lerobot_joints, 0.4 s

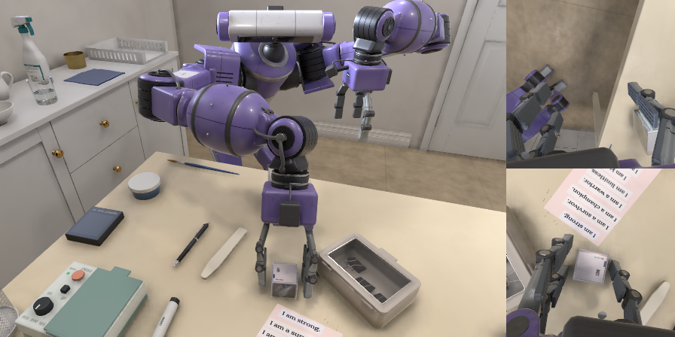R joints -44 142 92 73 80 -80 65, 797 -325 794, 34 -22 -91, -53 -85 0, 65. L joints 149 68 -75 112 -65 99 -33, 536 49 894, 0 0 -100, 92 -39 0, 112. Torso joints 150. Camera 1108 -546 1274, -74 38 -55, 46 89 0
{"right_j1.pos": -43.7, "right_j2.pos": 142.2, "right_j3.pos": 92.3, "right_j4.pos": 72.9, "right_j5.pos": 80.2, "right_j6.pos": -79.6, "right_j7.pos": 64.5, "right_grip.pos": 51, "left_j1.pos": 149.3, "left_j2.pos": 67.6, "left_j3.pos": -74.9, "left_j4.pos": 112.4, "left_j5.pos": -64.9, "left_j6.pos": 98.8, "left_j7.pos": -32.9, "left_grip.pos": 88, "t1.pos": 150.3}

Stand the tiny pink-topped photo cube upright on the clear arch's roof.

{"right_j1.pos": -43.7, "right_j2.pos": 142.2, "right_j3.pos": 92.3, "right_j4.pos": 72.9, "right_j5.pos": 80.2, "right_j6.pos": -79.7, "right_j7.pos": 64.5, "right_grip.pos": 33, "left_j1.pos": 149.3, "left_j2.pos": 67.6, "left_j3.pos": -74.9, "left_j4.pos": 112.5, "left_j5.pos": -64.9, "left_j6.pos": 98.8, "left_j7.pos": -32.9, "left_grip.pos": 88, "t1.pos": 150.3}
